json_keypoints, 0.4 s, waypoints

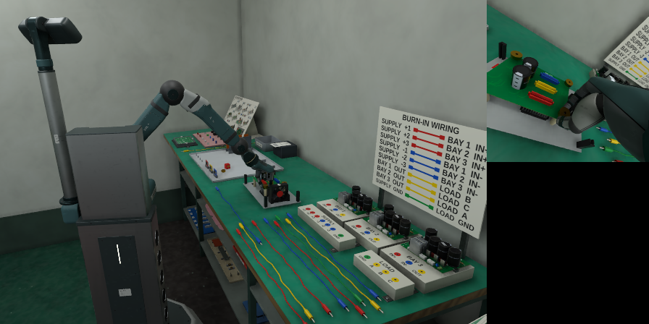R 182 -589 878, 13 0 -99, -1 -100 0, 8, tips 15 31 124, 15 63 125, 7 45 63. Base. Camera -1343 -415 1527, 94 -5 -33, -6 -100 -3
{"arm": {"points": [166.0, -588.4, 996.8, 181.8, -574.8, 877.8, 181.7, -602.5, 877.9], "thumb": [15.1, 31.1, 123.8], "index": [15.2, 63.2, 125.1], "middle": [6.6, 44.6, 63.3]}, "base": [0.0, 0.0, 0.000]}

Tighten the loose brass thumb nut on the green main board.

{"arm": {"points": [149.5, -582.1, 993.3, 180.7, -577.3, 877.0, 177.5, -597.0, 877.1], "thumb": [17.1, 50.9, 117.2], "index": [18.6, 43.0, 117.8], "middle": [6.6, 44.1, 63.9]}, "base": [-0.1, 0.0, -0.001]}
